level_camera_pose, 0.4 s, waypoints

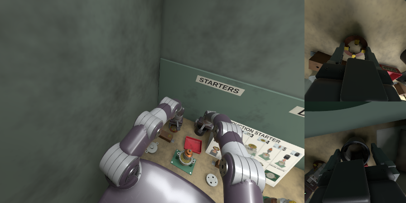R 386 861 480, 10 98 19, 87 0 -49, 94. L 180 907 507, -1 100 0, 98 0 -20, 64. Base. Camera 929, 0 76 66, 100 0 0
R597715370510598519587500451094 L545727377499600500598500480064 B500500500

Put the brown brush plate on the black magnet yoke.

R597715370510598519588500452054 L545727377500600500598500480054
